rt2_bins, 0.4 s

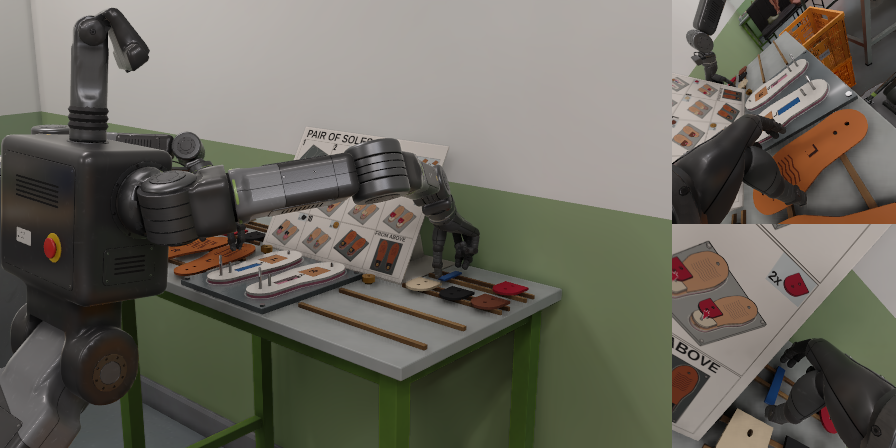R 699 -278 32, 0 0 -100, 100 2 0, 69, tips 15 5 125, 24 88 125, 6 89 126, -10 40 67, -21 39 60. L 449 186 54, 0 0 -100, -9 100 0, 92, tips 15 7 124, 24 -100 126, 6 -101 125, -10 -40 66, -22 -39 59. Base. Camera -690 -1274 582, 70 67 -26, 69 -72 -1

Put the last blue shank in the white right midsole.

0 128 127 120 128 128 129 92 128 131 128 128 124 128 128 124 128 128 128 128 128 128 128 128 128 128 128 128 128 10 128 128 128 128 128 128 128 128 128 128 128 128 128 128 128 128 128 128
